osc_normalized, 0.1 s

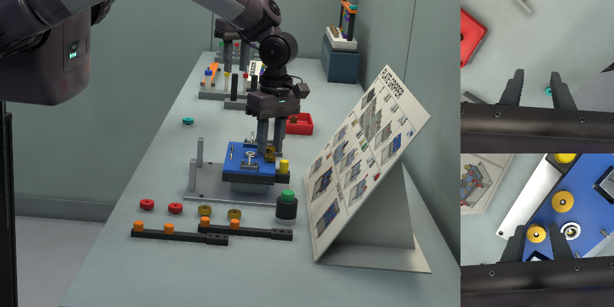R 565 -18 81, -1 0 -100, -70 -71 0, 33. L 441 304 182, 0 0 -100, -74 -67 0, 36. Base. Camera 653 -1411 525, -12 94 -32, 99 14 6

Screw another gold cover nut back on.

[0.000, 0.000, 0.000, 0.000, 0.000, 0.000, 1.00, 0.000, 0.000, 0.000, 0.000, 0.000, 0.000, 0.34, 0.000, 0.000, 0.000]
